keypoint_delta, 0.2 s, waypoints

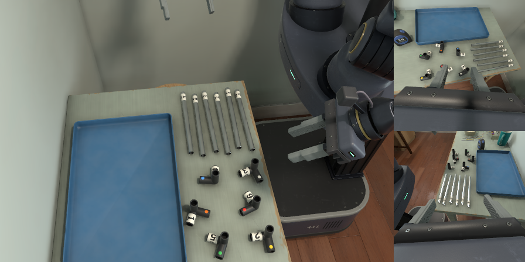R -17 599 807, 21 57 -80, -96 -4 -28, 103. L 192 614 420, -71 69 13, 15 -3 99, 48. Camera 811, 0 81 59, 100 0 0

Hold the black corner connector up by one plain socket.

R508511493458503490534507515 L472509477515507506503504539
